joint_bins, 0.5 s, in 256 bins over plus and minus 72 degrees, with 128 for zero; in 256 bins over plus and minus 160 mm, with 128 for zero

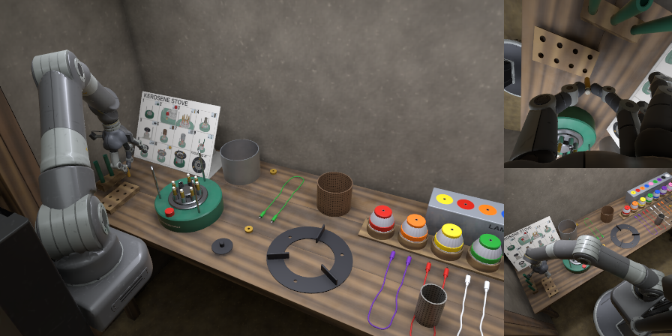R joints -43 51 -4 80 -11 56 8, 557 430 926, 3 1 -100, 96 28 3, 7, tips 0 -17 175, 30 109 168, 0 14 177, -30 108 169. Torso joints 834. Base. Camera -260 -648 1764, 69 43 -58, 47 -88 -8

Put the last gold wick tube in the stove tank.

146 106 134 151 124 125 95 0 128 128 128 128 119 132 128 128 128 128 120 132 128 128 128 128
